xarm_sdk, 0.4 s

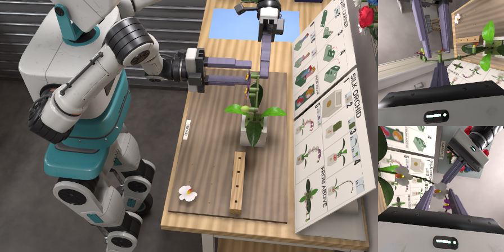R 519 15 327, 100 2 1, -1 -1 100, 49. L 566 18 326, 1 -87 -50, -1 50 -87, 0. Base. Camera 549 -896 1149, -15 64 -75, 99 16 -6
right.set_servo_cartesian([519.1, 14.6, 327.4, 89.4, -0.8, 91.0])
right.set_gripper_position(326)
left.set_servo_cartesian([566.5, 17.6, 326.1, -120.0, -0.3, -179.3])
left.set_gripper_position(0)
base.move(0.0, 0.0, 0.0)

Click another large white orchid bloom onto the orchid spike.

right.set_servo_cartesian([526.8, 12.9, 328.3, 89.0, -1.2, 90.6])
right.set_gripper_position(265)
left.set_servo_cartesian([559.4, 15.5, 325.2, -120.0, -0.8, -180.8])
